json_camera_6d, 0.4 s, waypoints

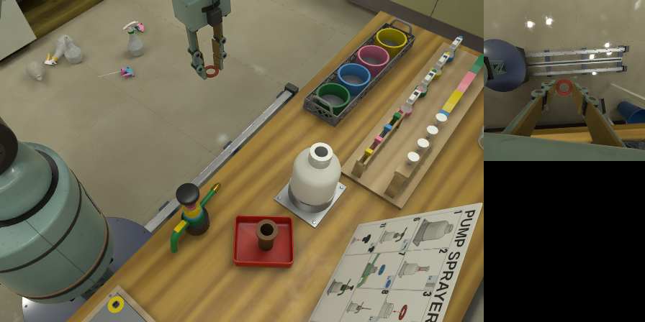R -90 -270 1094, 3 55 83, 78 -54 33, 46. Base. Camera 1597, -2 -56 -83
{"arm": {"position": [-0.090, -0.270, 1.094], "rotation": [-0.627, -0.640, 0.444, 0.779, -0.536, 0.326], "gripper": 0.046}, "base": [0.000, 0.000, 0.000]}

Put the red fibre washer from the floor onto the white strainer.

{"arm": {"position": [-0.065, -0.277, 0.947], "rotation": [-0.585, -0.667, 0.462, 0.811, -0.495, 0.312], "gripper": 0.041}, "base": [0.000, 0.000, 0.000]}
